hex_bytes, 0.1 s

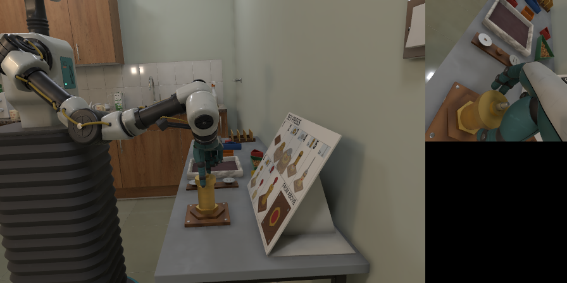R -38 264 764, 0 100 0, 5 0 100, 63, tips 16 8 125, 24 86 125, 6 86 126, -10 40 66, -21 39 60. Base. Camera 383, -1 21 98, 100 5 0

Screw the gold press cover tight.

7F380180D80080080057E800800800800800800800800800800800800800800800800800800
